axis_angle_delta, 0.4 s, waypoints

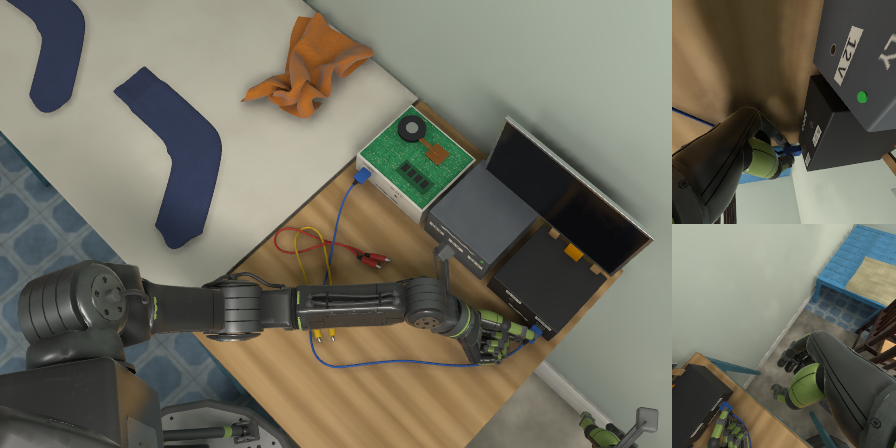R 693 -2 178, 6 63 -78, 73 -56 -39, 26, tips 15 26 124, 21 67 125, 4 67 126, -12 68 122, -28 70 109. L 665 166 37, 94 -32 -10, 13 7 99, 0, tips 14 -36 124, 16 -56 126, 7 -45 63, -10 -43 56, -22 -41 51. Base. Camera 301 -54 1294, 6 35 -93, 98 -17 0

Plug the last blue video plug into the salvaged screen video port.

right position: 0.0 0.0 0.0; gripper: 2.6; thumb: 0.0 0.0 0.0; index: 0.0 0.0 0.0; middle: 0.0 0.0 0.0; ring: 0.0 0.0 0.0; little: 0.0 0.0 0.0
left position: 0.5 0.4 0.2; rotation: -0.75 -0.66 0.00 2.5; gripper: 0.1; thumb: 0.5 -2.9 -1.3; index: 0.6 3.1 -1.6; middle: 0.0 0.0 0.0; ring: 0.0 0.0 0.0; little: 0.0 -0.1 0.0
base: 0.0 0.0 0.0
